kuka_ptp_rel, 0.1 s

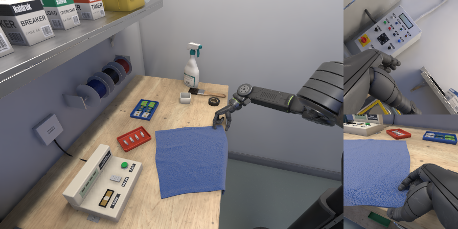R joints -54 6 74 86 108 -73 -39, 12 -524 911, 42 47 -78, 75 -66 1, 24, tips 12 14 105, 13 63 105, 5 36 63, -8 34 56, -18 33 50. L joints 38 47 -29 112 89 -18 70, 556 112 1307, 8 -98 17, -99 -9 -6, 81, tips 13 10 103, 18 -89 104, 3 -89 105, -11 -90 102, -24 -88 86. Torso joints 841. Camera 505 -96 1501, -37 -68 -63, -87 49 -2

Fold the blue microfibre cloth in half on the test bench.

R: PTP_REL {A1 0.09, A2 0.21, A3 -0.05, A4 -0.06, A5 -0.07, A6 0.09, A7 0.15}
R: GRIP(13.4)
R: SET_thumb({thumb_x 0.5, thumb_y 5.5, thumb_z -1.0})
R: SET_index({index_x 0.5, index_y -5.7, index_z -1.0})
R: SET_middle({middle_x 0.0, middle_y 0.0, middle_z -1.5})
R: SET_ring({ring_x -0.3, ring_y -0.4, ring_z -1.9})
R: SET_little({little_x 0.6, little_y 0.0, little_z -1.3})
